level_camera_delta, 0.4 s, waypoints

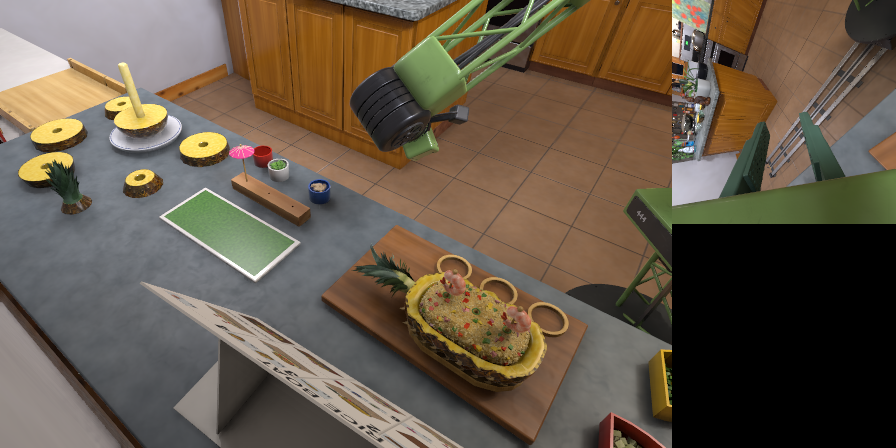R 175 437 715, 42 59 69, 32 62 -72, 40. Base. Camera 650, 0 69 73, 100 1 0

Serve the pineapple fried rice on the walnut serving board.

R476522527462528514483 B500500500
